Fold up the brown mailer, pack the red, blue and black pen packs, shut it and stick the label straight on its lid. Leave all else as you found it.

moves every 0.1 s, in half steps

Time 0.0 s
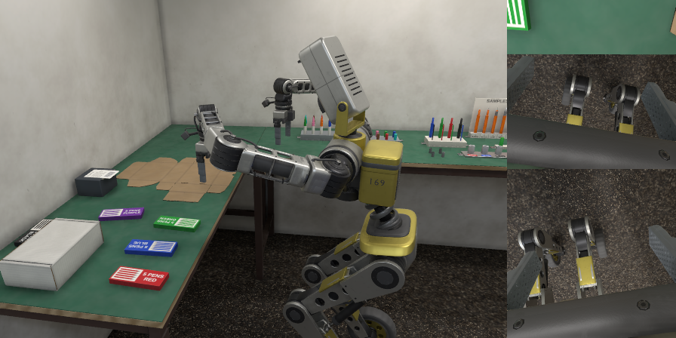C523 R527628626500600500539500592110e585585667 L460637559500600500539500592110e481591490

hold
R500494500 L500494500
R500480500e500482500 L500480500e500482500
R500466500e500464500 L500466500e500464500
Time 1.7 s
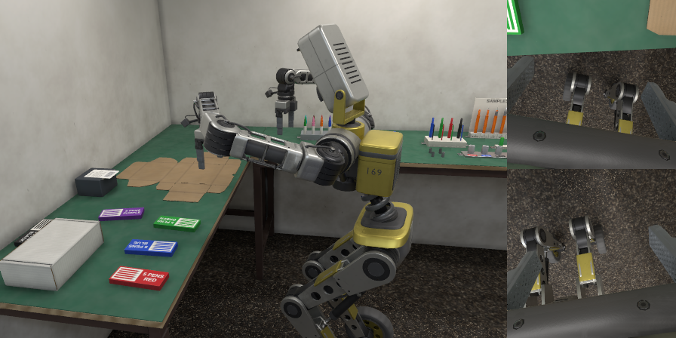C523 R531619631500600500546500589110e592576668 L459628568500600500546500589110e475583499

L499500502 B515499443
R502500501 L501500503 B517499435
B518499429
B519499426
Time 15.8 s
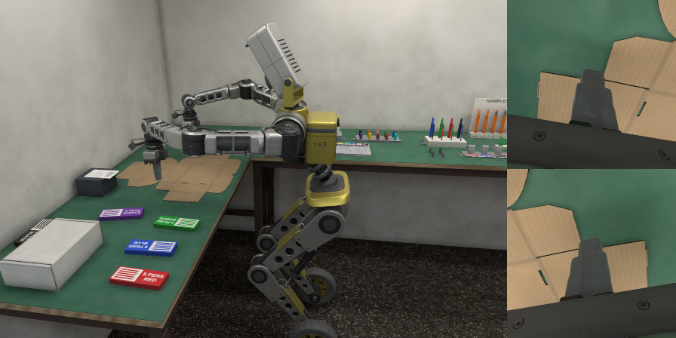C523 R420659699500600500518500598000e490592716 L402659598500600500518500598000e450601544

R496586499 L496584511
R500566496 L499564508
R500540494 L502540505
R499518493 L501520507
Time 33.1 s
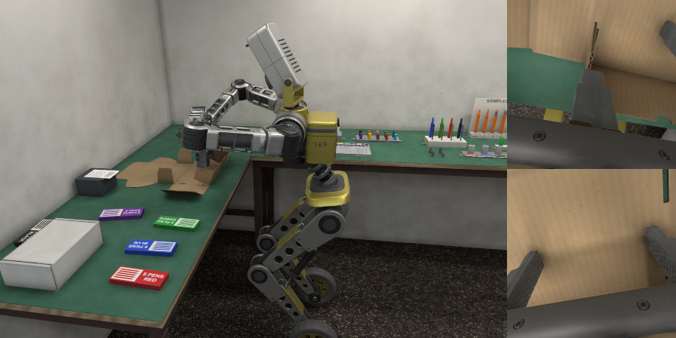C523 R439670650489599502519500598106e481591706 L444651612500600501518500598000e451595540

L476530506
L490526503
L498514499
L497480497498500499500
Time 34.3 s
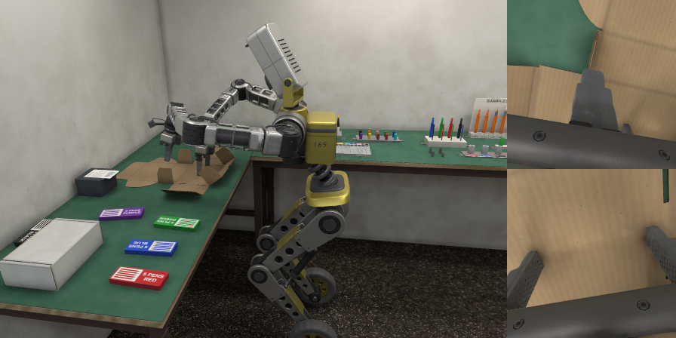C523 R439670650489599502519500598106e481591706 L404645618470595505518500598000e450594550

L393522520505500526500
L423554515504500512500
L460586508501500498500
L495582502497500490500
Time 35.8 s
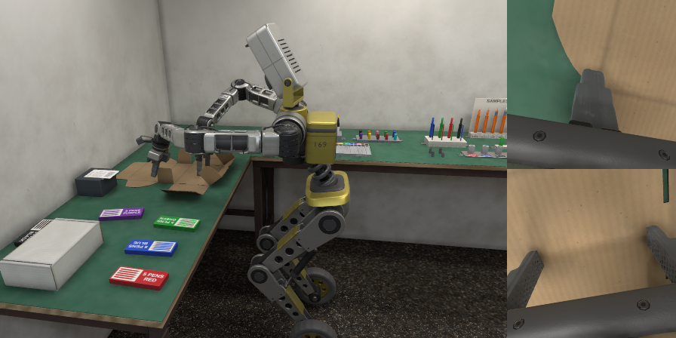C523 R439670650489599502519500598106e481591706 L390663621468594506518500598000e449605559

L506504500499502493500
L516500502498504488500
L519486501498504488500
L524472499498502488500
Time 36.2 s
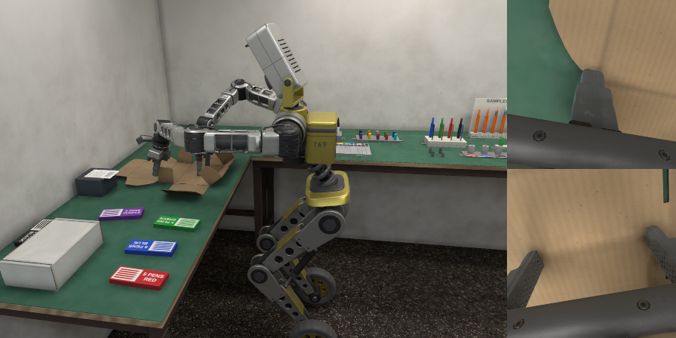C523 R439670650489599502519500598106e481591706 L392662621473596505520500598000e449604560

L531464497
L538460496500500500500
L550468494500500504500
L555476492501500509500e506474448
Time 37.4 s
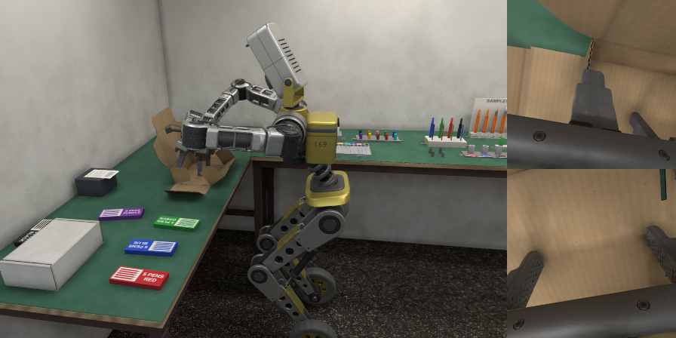C523 R440668650490599502520500598106e482590706 L419651617462592508520500598000e451595541

R504400500498528499500e522444504 L498530499499500497500
R509398504497534497500 L496530500
R519410518496554494500
R529428531495574491500
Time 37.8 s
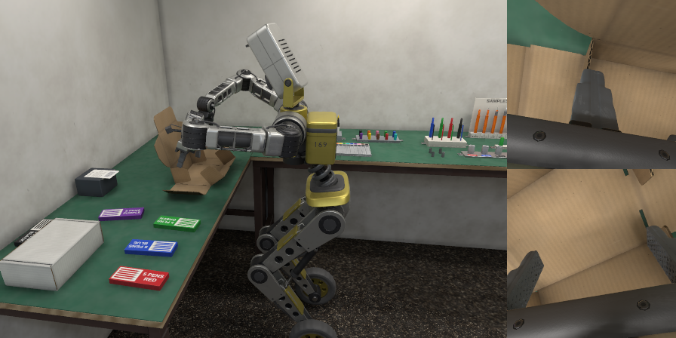C523 R443647651491600502548502588106e488579708 L419651617462592508519500598000e451595542

R535448537494582489500
R536466540494584489500e540476529
R535486537495586491500e538482528
R533502535498586495500e536490527
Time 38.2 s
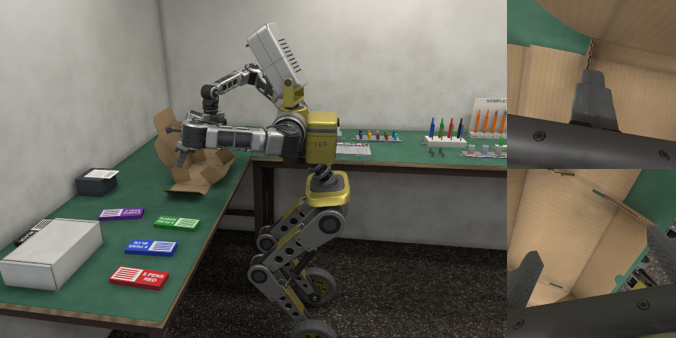C523 R451638659499600500591501542106e497574715 L419651617462592508519500598000e451595542

R533520535500586496500e533496526
R530532532500582496500
R520540521499560497500
R508542512501534498500
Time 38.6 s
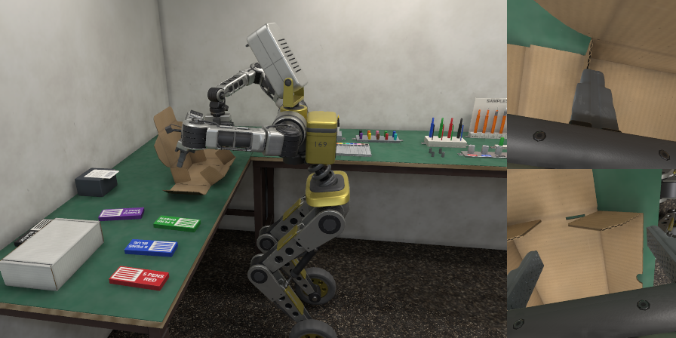C523 R458644665501600499599499486106e503575720 L419651617462592508519500598000e451595542

R500530504
hold
R497504501500500500500
R497502501
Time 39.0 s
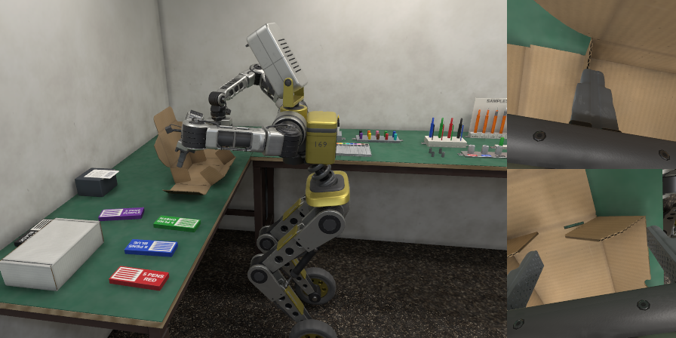C523 R459647666501600500598499480106e502576720 L419651617462592508519500598000e451595542

hold
hold
hold
R494502500
R493504501
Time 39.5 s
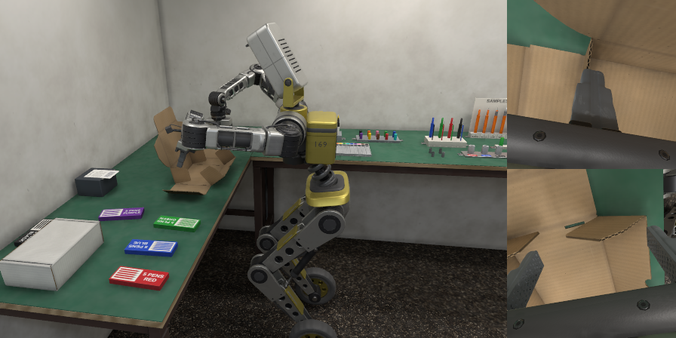C523 R458647666501600500598499480106e502576720 L419651617462592508519500598000e451595542

hold
hold
R496502500
hold
R493510501500498500500 L499530497
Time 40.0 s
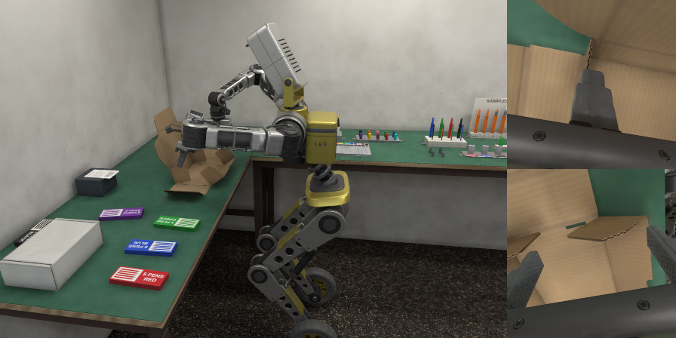C523 R458648666501600500598499480106e502576720 L419651617462592508519500598000e451595542

R488524504500494500500 L509530495
R483530504501494498500 L516530493
R483520504 L517526494
R481508503 L515522495
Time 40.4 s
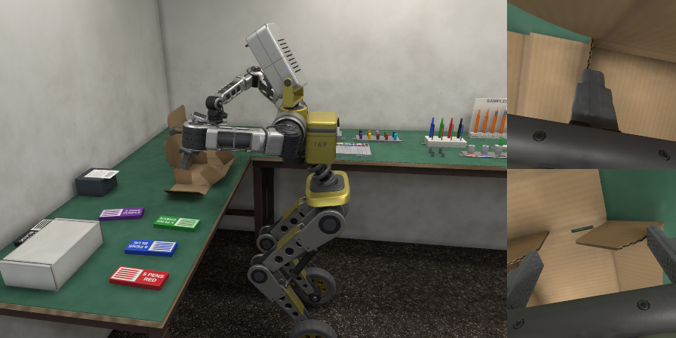C523 R455652667502600500599498483106e500578720 L424653616463593508520500598000e451595541

R481500503 L506516496
R480498503
R478496502
R475498503500500500500
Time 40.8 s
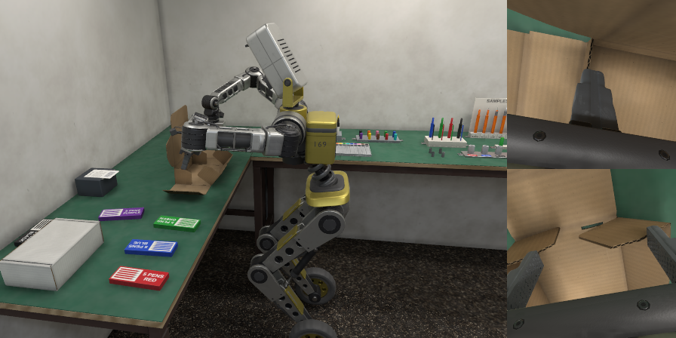C523 R451651668502600500599498483106e498578718 L424653616462592508520500598000e451595540

R473502504499500497500e487498488
R468506504498500495500
R464512505500500496500
R465516506501500498495
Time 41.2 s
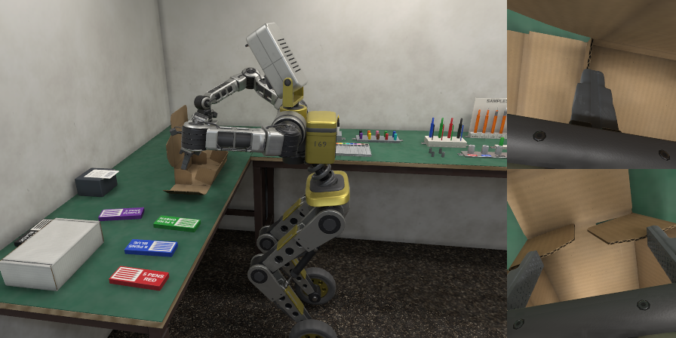C523 R444652669507600499598493484106e494579715 L424653616462592508520500598000e451595540

R474520505
R486522503500500504485
R490524503501502509500
R497522503501500509483
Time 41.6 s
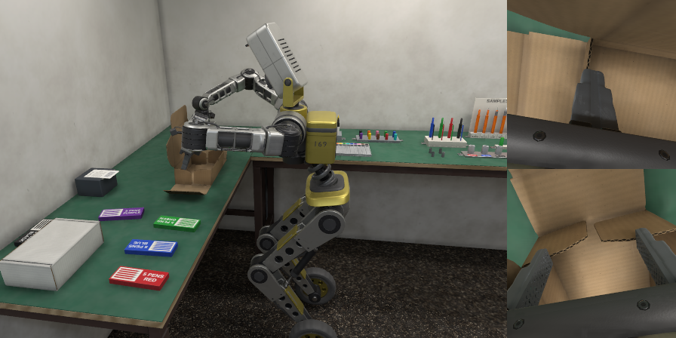C523 R440653669502600499599498483073e493580714 L424653616462592508520500598000e451595540

R497524503502500505500
R502520501502500501500
hold
R504518501500500500500
hold
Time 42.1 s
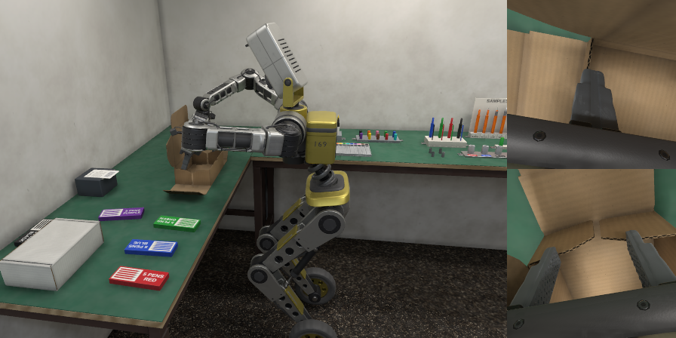C523 R440653669499600500599501483068e493580715 L424653616462592508520500598000e451595540

hold
R503518497
R503518493 L502510494498500495540
R501518486 L515486474496496479540
R501520481500500500505 L526462446493492463540
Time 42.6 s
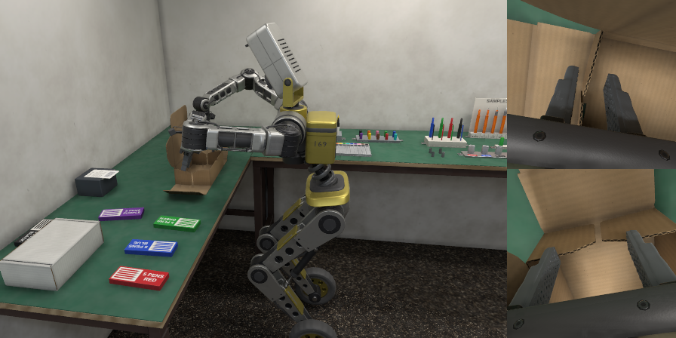C523 R439653668499600500599501483069e492580714 L426651612472596505518500598040e452595539

R501520481 L525458422496494466540
R504520484 L523474404498498473535
R504520489 L521490394497500480500
L517498393496500483500
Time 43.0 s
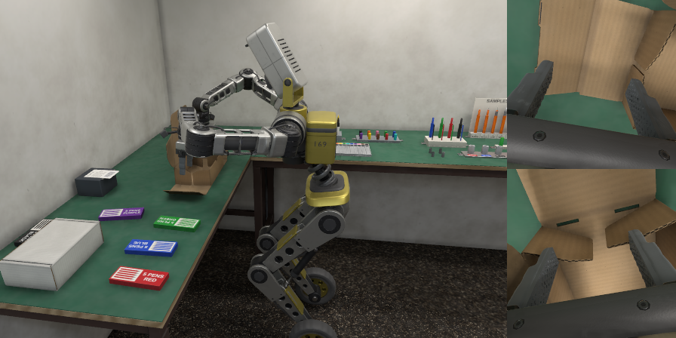C523 R439653665498600501598502483073e491579712 L431646590490599502516500599075e457594523

L513502391497500486500
L509508392497500490500
L509512392497500490500
L508520398497500492500e558512437
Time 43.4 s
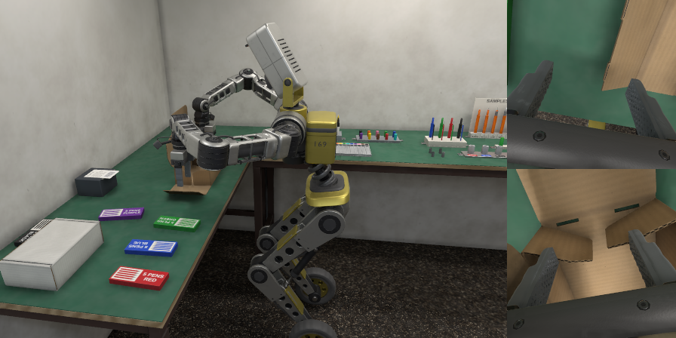C523 R439653665498600501598502483073e491580712 L433647567498600501516500599075e468597506

L505550429498498495500
L502580462500498496500
L501580486499500497500
L500562500
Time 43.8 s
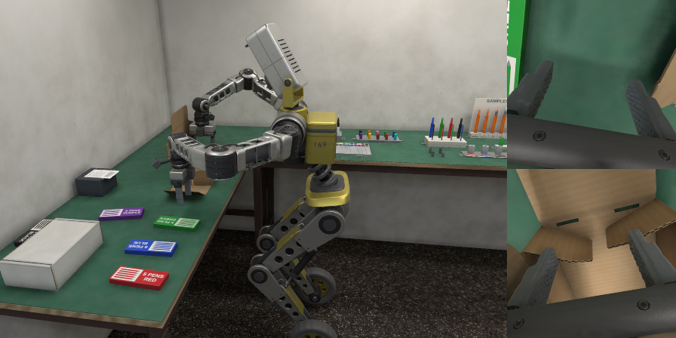C523 R439653665498600501598502483073e491580712 L434662559500600500516500599075e474602499

L500544506
L500532511
L502518527504500500500
L506506539516498498503
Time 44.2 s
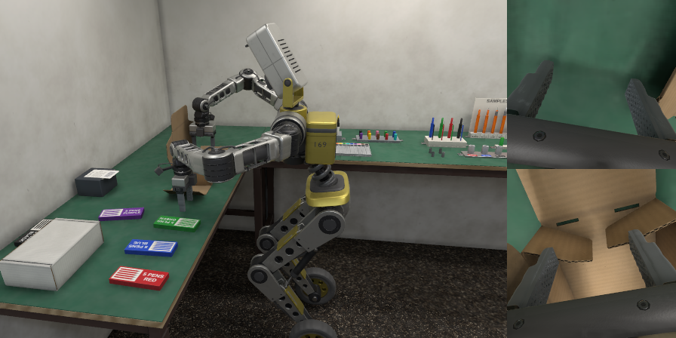C523 R439653665498600501598502483073e491580712 L434668563500600503516497599075e473605501

L510492539542488493503
L515482534563480487500
L514476540565476483500
L515476553559478483500e532510478
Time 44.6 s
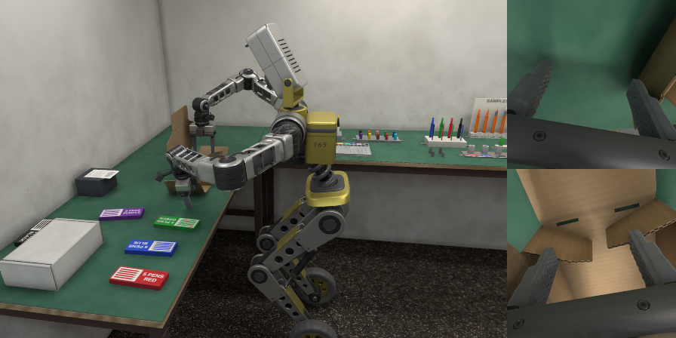C523 R439653665498600501598502483073e491580712 L438664572507589544499456590077e481608494

L516480567552482482500e518506488
L518484574549484481503e505516498
L518488578544486481500e496524505
L516490578540488481500e491520507
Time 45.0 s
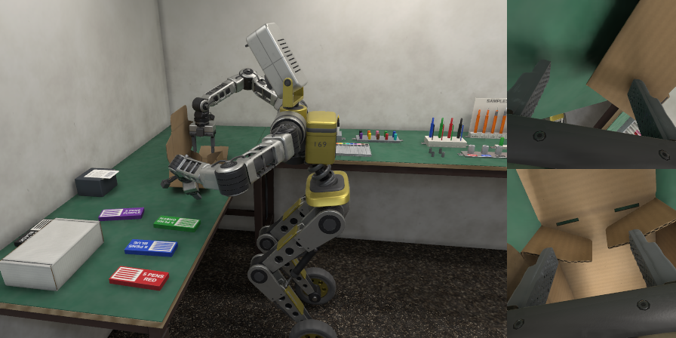C523 R439653665499600501598502483074e491580712 L442660588512567573481429568080e482611493

L514490572532492485500e485518511
L512490567524494488500
L510488562516498493500
L508484555505500498494
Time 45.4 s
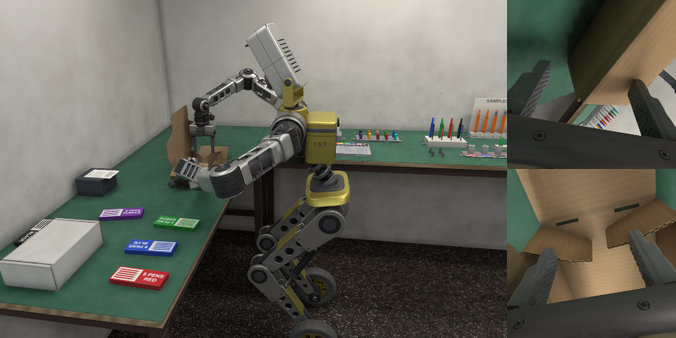C523 R439653665499600501598501483073e491580712 L445657602513553584473421555080e478615497

L503484546492502503500
L500486539482506508496
L493486534471508512500
L486490531464510516495
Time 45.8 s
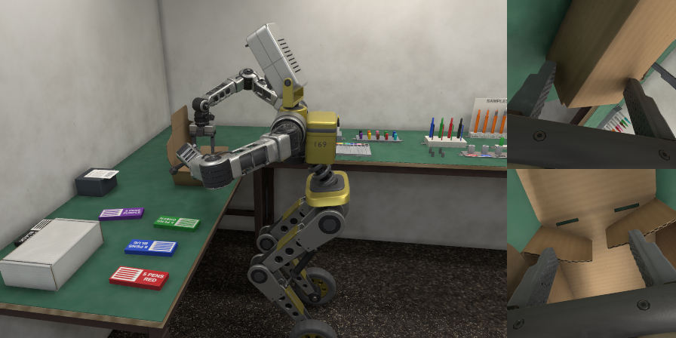C523 R439653665499600501598502483073e491580712 L445654610512567574481429568066e470611504

L478496528458512518500
L475500525456512519493e445446573
L477506521457514517500e453444576
L478510517460514514495
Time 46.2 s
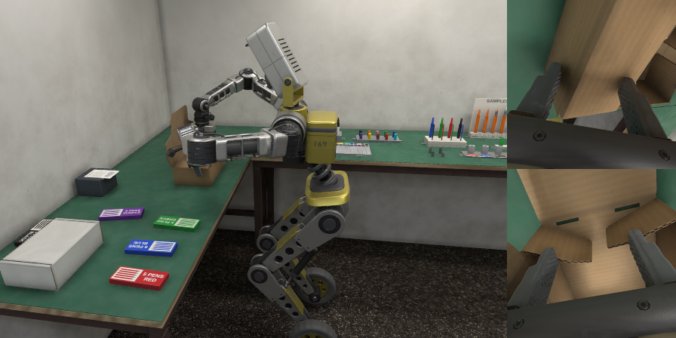C523 R439653665498600500598502483072e491579712 L441654615508588547498453588055e459599519

L478514511458514513500
R507518499500498496500 L477516508456516513496
L485522505457516511500
L491528501460516510497
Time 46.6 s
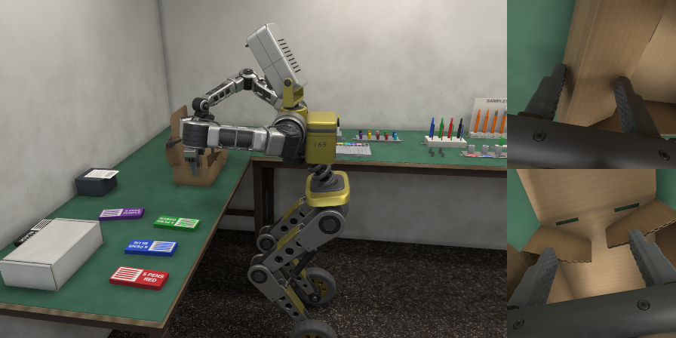C523 R439653665499600500598501483073e491580712 L437657617503599517512483598048e453592536

L495534496465510507500
L498538495473504504494
L497540490484502502500
L498540488494500500490
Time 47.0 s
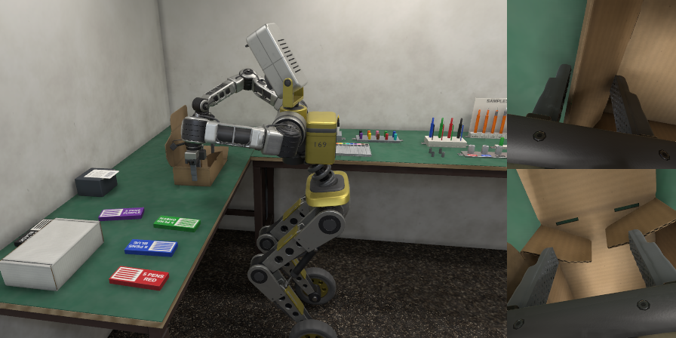C523 R439653665499600500598501483073e491580712 L436665615499600500516500599034e451592547

L498530488
L497524490500500500489
L497514490
L499508493501500498490
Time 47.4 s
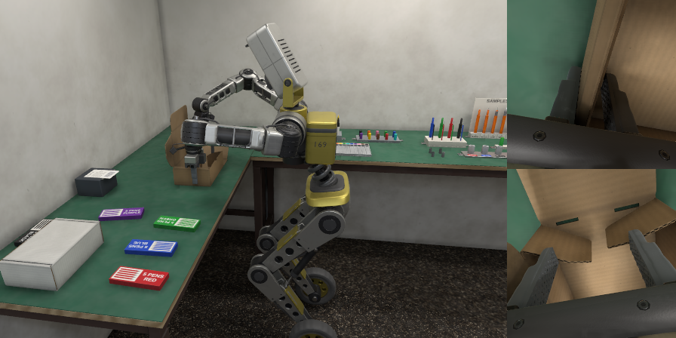C523 R439653665499600500598501483073e491580712 L436668613499600500516500599018e451594546

L499506491501500498490
L500502496500500500492
L500500496500498500492
hold
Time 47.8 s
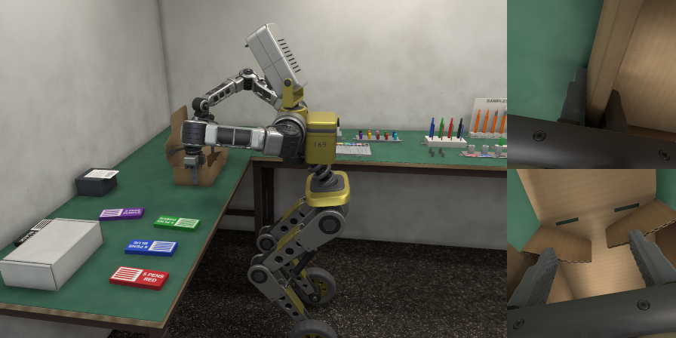C523 R439653665499600500598501483073e491580712 L436668612500600500516500599011e451594544

hold
hold
hold
hold
